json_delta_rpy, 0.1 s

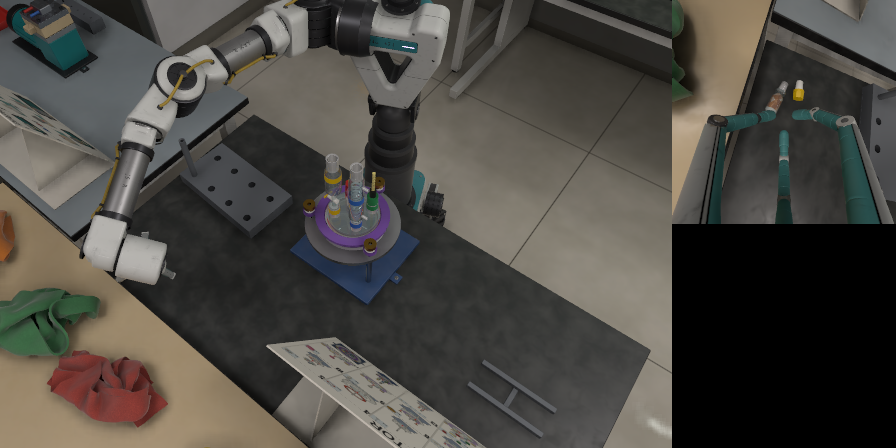R 656 -433 73, -34 -45 -82, -81 58 2, 30, tips 0 -21 200, 18 11 200, -19 11 200. Base. Camera 1116 190 1130, -54 -18 -82, -29 96 -2

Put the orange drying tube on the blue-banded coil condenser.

{"arm": {"position": {"x": -1.7, "y": -2.4, "z": -4.6}}}
